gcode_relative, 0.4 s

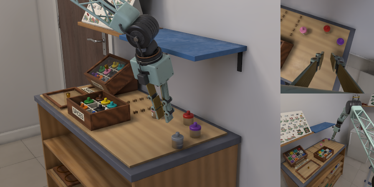R 827 -668 937, 30 12 -95, 23 -97 -5, 32. Base. Camera 58 -1771 1480, 49 81 -33, 85 -53 -4

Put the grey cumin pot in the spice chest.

G91 G1 X6.2 Y-60.3 Z-8.3 A-0.4 B-4.0 C2.1 S31.5
